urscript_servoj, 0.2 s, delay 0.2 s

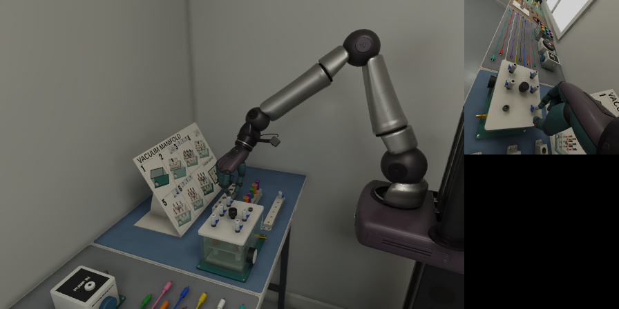R joints 15 29 32 103 31 34 -82, 508 191 173, 2 2 -100, 36 93 2, 9, tips 15 28 124, 16 62 124, 6 43 75, -10 40 66, -22 39 60. Torso joints 722. Base. Camera 112 912 643, 44 -81 -39, -88 -48 -1
servoj([0.2582, 0.4991, 0.5566, 1.7962, 0.5425, 0.5936, -1.4258])
rq_move(230)
set_thumb([0.015, 0.028, 0.124])
set_index([0.016, 0.062, 0.124])
set_middle([0.006, 0.043, 0.075])
set_ring([-0.010, 0.040, 0.066])
set_little([-0.022, 0.039, 0.060])
set_torso([0.722])
set_base([0.000, 0.000, 0.0000])

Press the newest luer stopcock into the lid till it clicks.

servoj([0.2491, 0.4827, 0.5381, 1.7857, 0.5192, 0.6356, -1.3922])
rq_move(215)
set_thumb([0.015, 0.027, 0.124])
set_index([0.013, 0.075, 0.127])
set_ring([-0.010, 0.041, 0.065])
set_little([-0.021, 0.039, 0.060])
set_torso([0.721])
set_base([0.000, 0.000, -0.0001])
